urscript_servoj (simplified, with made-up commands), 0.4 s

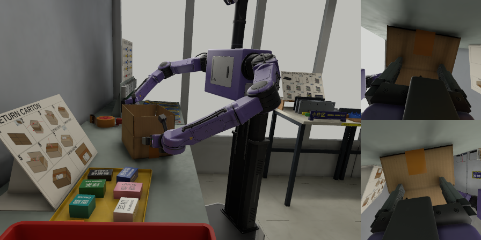R joints 77 50 63 77 21 -65 71, 521 -146 94, 2 95 -30, -100 0 -5, 94. L joints 65 52 83 76 6 -67 81, 522 152 94, 1 -95 -31, 100 0 5, 94. Torso joints 823. Base. Camera 820 1062 438, -39 -88 -25, -92 39 5
right: servoj([1.3501, 0.8670, 1.1080, 1.3441, 0.3585, -1.1297, 1.2470])
right: rq_move(0)
left: servoj([1.1286, 0.9078, 1.4461, 1.3238, 0.1023, -1.1708, 1.4067])
left: rq_move(0)
set_torso([0.823])
set_base([0.000, 0.000, 0.0000])

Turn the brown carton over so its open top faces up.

right: servoj([1.3134, 0.8100, 1.1049, 1.2700, 0.3889, -1.1633, 1.2797])
left: servoj([1.0955, 0.8535, 1.4576, 1.2531, 0.1066, -1.1983, 1.4442])
set_base([0.000, 0.000, 0.0001])
